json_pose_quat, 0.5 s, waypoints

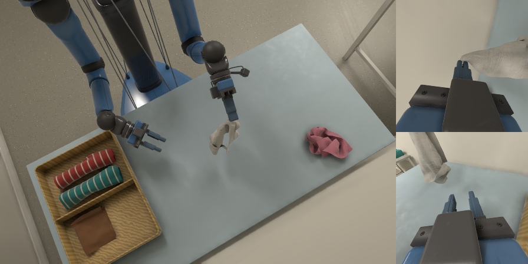R 553 -121 180, 73 60 -31, 64 -77 1, 33. L 653 135 372, 91 -18 -36, -36 6 -93, 2. Base. Camera 932 -107 1318, -29 12 -95, 49 87 -4
{"right": {"position": [0.553, -0.121, 0.180], "rotation": [0.196, -0.761, -0.277, -0.553], "gripper": 0.033}, "left": {"position": [0.653, 0.135, 0.372], "rotation": [0.355, -0.528, 0.635, -0.439], "gripper": 0.002}, "base": [0.000, 0.000, 0.000]}

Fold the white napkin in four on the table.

{"right": {"position": [0.553, -0.122, 0.180], "rotation": [0.197, -0.763, -0.272, -0.553]}, "left": {"position": [0.641, 0.119, 0.394], "rotation": [0.350, -0.498, 0.651, -0.453], "gripper": 0.003}, "base": [0.000, 0.001, 0.001]}
